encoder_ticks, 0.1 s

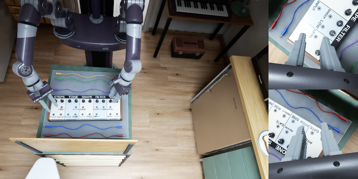R joints 8 31 0 93 45 40 98, 589 -165 181, 43 39 -81, 68 -74 0, 30. L joints 3 16 12 99 35 37 89, 524 131 174, 34 -34 -88, -87 -48 -15, 30. Torso joints 692. Base. Camera 925 106 1111, -43 13 -89, 1 99 14
2144,2400,2052,3111,2555,2506,3162,30,2078,2235,2188,3175,2450,2475,3056,30,692,0,0,2048

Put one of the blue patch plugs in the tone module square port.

2144,2400,2052,3110,2555,2506,3162,30,2090,2252,2189,3161,2497,2454,3108,30,692,0,0,2048
